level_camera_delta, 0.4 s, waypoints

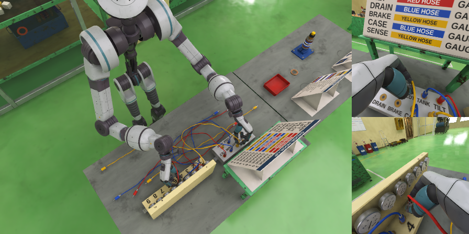R 2 1481 385, 54 80 -27, -52 6 -85, 4, tips 22 40 153, 24 74 155, 8 54 92. L 387 1477 636, -24 81 -54, -93 -4 35, 0, tips 22 -44 152, 25 -72 154, 9 -54 90. Base. Camera 1580, 0 88 48, 100 0 0

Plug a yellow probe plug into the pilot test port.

R500503500500500500497t500500500i501493500m500500501 L500504500500500500500t501488497i501511497m500500493 B500500500
